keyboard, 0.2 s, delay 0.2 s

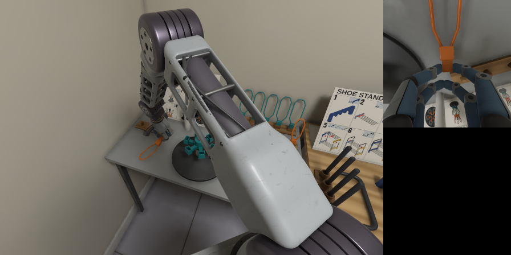R -141 674 640, 7 97 23, -80 -9 60, 14, tips 18 -14 146, 18 16 145, -18 -2 143, -18 -12 144. Base. Head -19 44. Camera 698, 0 69 72, 100 0 0

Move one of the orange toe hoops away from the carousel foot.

> a1 f8 s1 x14
